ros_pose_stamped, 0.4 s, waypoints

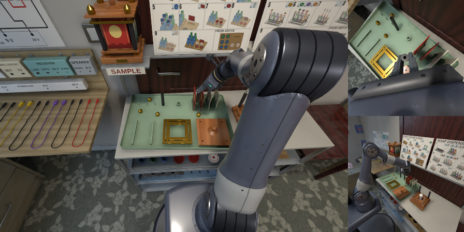R 561 -8 205, 32 45 -83, 82 -57 0, 16. Base. Camera 17 149 691, 62 -4 -78, -6 -100 0
pose: {position: {x: 0.5607, y: -0.0078, z: 0.2046}, orientation: {x: -0.850, y: -0.442, z: -0.255, w: 0.132}}
gripper: {position: 0.0161}
base: {forward: 0.0000, left: 0.0000, turn_left: 0.000}

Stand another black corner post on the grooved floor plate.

pose: {position: {x: 0.5210, y: -0.1453, z: 0.2383}, orientation: {x: -0.855, y: -0.434, z: -0.253, w: 0.128}}
gripper: {position: 0.0000}
base: {forward: -0.0001, left: -0.0001, turn_left: 0.000}
